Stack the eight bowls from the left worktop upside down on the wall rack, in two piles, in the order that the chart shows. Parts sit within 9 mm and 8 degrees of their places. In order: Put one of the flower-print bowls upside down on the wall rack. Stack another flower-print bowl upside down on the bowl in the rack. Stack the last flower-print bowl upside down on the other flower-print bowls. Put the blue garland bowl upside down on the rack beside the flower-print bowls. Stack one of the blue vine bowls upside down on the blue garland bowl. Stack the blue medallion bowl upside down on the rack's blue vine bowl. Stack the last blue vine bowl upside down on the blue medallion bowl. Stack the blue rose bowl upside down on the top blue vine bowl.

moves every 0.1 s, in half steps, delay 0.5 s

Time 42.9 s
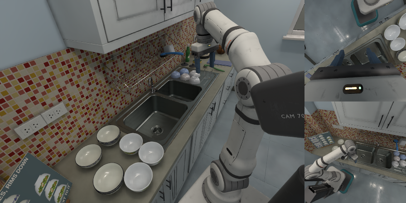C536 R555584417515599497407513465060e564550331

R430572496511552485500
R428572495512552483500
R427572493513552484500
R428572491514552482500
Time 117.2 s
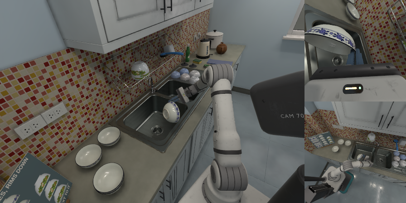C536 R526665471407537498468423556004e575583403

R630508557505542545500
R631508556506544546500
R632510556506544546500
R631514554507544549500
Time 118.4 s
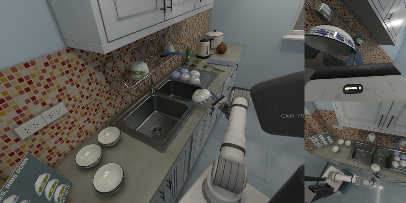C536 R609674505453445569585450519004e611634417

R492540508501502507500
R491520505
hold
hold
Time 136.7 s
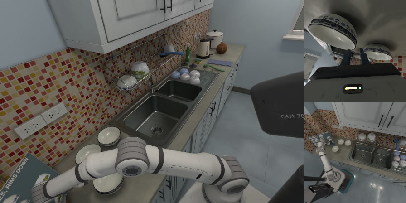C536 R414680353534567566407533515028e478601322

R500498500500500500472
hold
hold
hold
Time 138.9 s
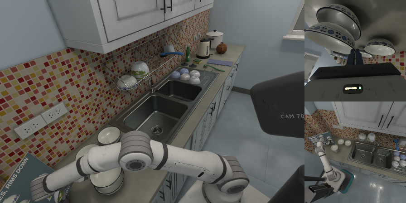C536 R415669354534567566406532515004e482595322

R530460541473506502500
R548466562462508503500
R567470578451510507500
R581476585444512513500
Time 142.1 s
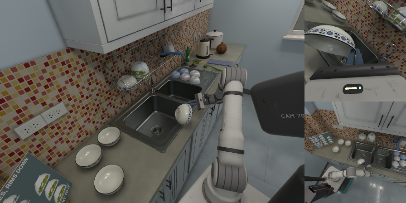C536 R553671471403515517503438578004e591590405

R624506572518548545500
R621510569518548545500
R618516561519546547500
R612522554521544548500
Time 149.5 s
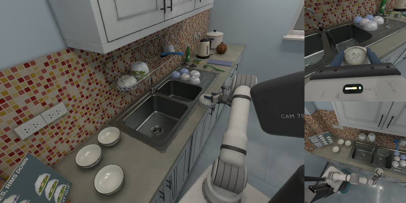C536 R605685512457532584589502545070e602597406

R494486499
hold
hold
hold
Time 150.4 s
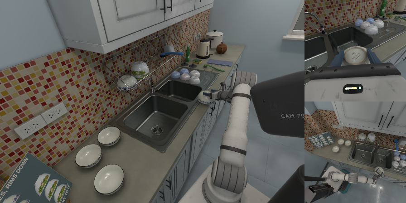C536 R602678513457532584589502545070e600592403

R411408479502486501500
R403406478500484500500
R400408475500484500500
R399410472500484500500
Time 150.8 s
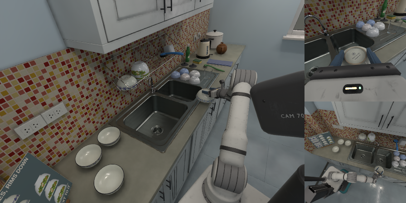C536 R596669512456532584589502546070e594585399

R399410472499484497500
R399412472499484497500
R399414472501486498500
R397416471501488498500
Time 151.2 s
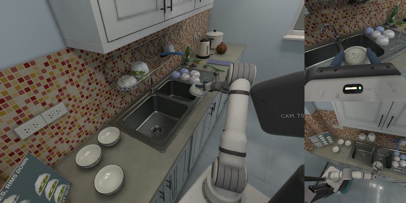C536 R578650508447532579583502555070e584573390

R397416471501488498500
R393420472501488498500
R391426471501488498500
R384434470503486499500
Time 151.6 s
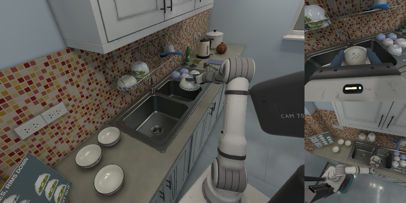C536 R556632502439534572577501564070e574564379

R381442469503484499500
R376452469500482500500
R374460470500482500500
R371468471500482500500
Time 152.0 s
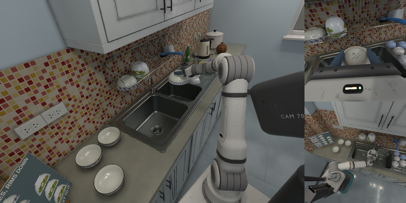C536 R534615496434535567571500570070e566558369

R368474472500482500500
R369482477497482501500
R368486483497484501500
R372492495500486500500
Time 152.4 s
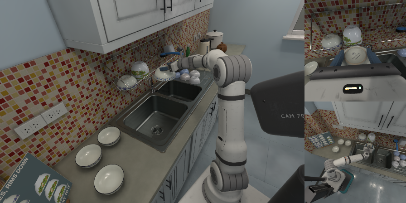C536 R508603489427535559563499578070e560557366

R379496509500488500500
R392504528
R409514540
R432530536501498503500
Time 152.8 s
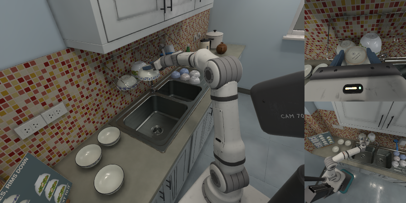C536 R480599484420536549552500585070e552559369

R456546527
R481554518
R495552507
R502542501
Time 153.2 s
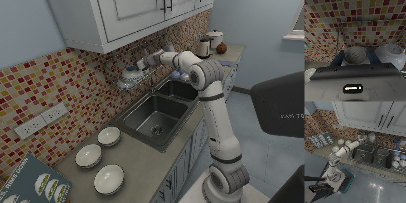C536 R455599487417537543546500589070e541567379

R502532501
R502518501
hold
hold
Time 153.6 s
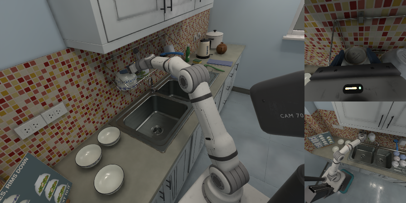C536 R446609492417536542545500589070e536572385

hold
R500500500500500500519
hold
hold
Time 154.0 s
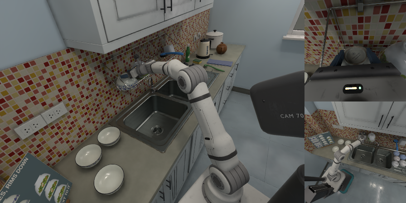C536 R446615492417535542545500589070e536573386

hold
hold
hold
R503498497
R517490492
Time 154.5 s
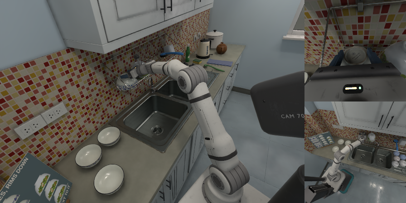C536 R446615492417535543545500589082e536573386

R532480481503498499500
R550470465509492495500
R558466451519484491500
R547470442531472487500
R530480439541464485460
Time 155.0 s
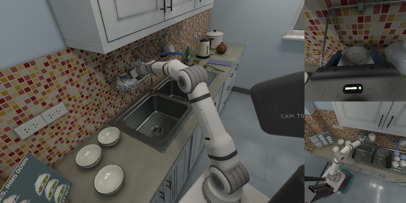C536 R447615492417535543545500589089e537572385

R515490439548460484460
R507494442552458485460
R504496445553458488500
R500498448551460491460
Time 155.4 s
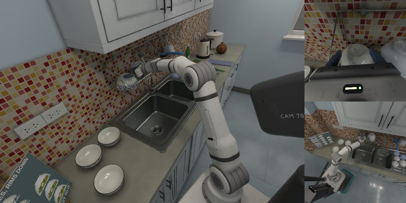C536 R457608484415535539538489592089e544565377

R499502447553460494460
R496504448554460495466
R495508450554462497500
R493512449553462499500
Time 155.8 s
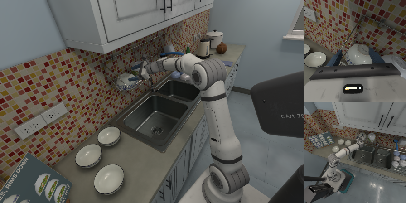C536 R460606471409533525508453588075e547562373

R493516451555460499500
R492520453556460502500
R487526453555462504500
R485532453555462504500
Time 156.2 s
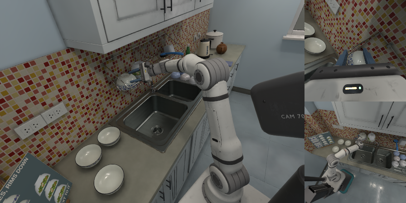C536 R460607460405530511483424562039e548561371

R485540454554460506500
R484544456551460507500
R480548455553460507500
R478552454553460507500
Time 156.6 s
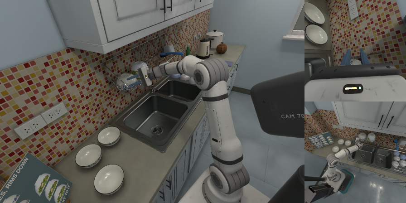C536 R458610450404528495472406521028e547561372

R479556456553462509500
R479558456553462509500
R479560456554460510500
R479558456554460510500
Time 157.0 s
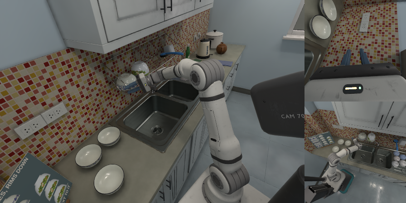C536 R455619440407529479477406475028e544564376

R480558459553462509500
R482556460552462511500
R484554465554462512500
R485550468554462512500
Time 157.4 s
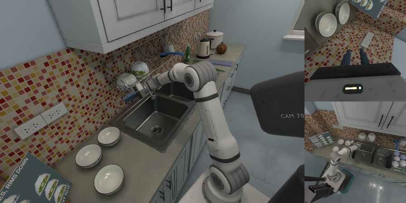C536 R450631431413534465496423437028e538567379

R485548468554462512500
R485550470554462512500
R485550474554462512500
R483550478552462511500
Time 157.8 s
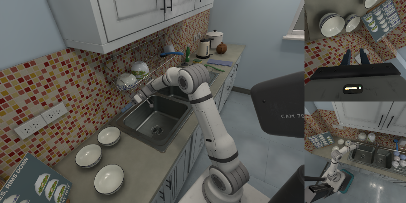C536 R446643422421542455523453415028e533570380

R483552480547462511500
R479556482544464510500
R476560485535472509500
R476560490528478505500
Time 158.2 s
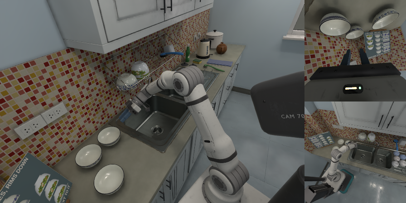C536 R443654416430554453550491414028e529571379

R480552491518486503500
R484538496508494501500
R493520497
hold
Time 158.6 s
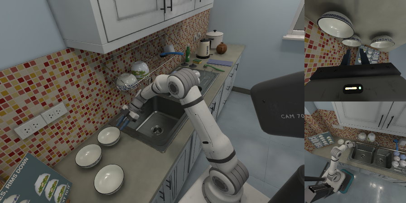C536 R439666411438564455571522433028e523574379

hold
hold
R492520499501500498500
R484540496
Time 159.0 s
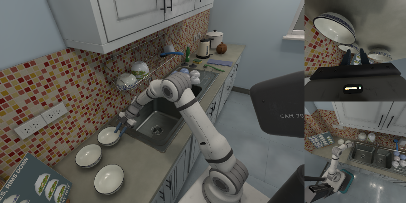C536 R435676410440567457576530442028e519578381

R480550496501500498500
R481546498
R483540499
R486532498
R490522498
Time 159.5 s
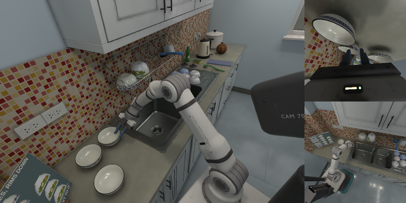C536 R434679410440568457576530442028e516580382

R494512499
R497506501
hold
hold
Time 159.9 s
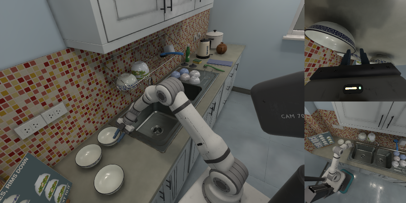C536 R430688409441568457576530442028e512586384

R500498500500500500472
hold
hold
hold
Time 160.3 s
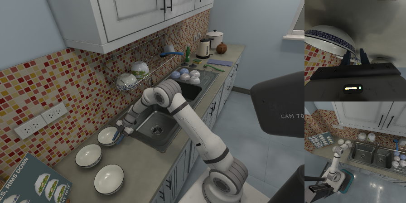C536 R429691409441568457576530442028e511587385

hold
hold
hold
hold
hold
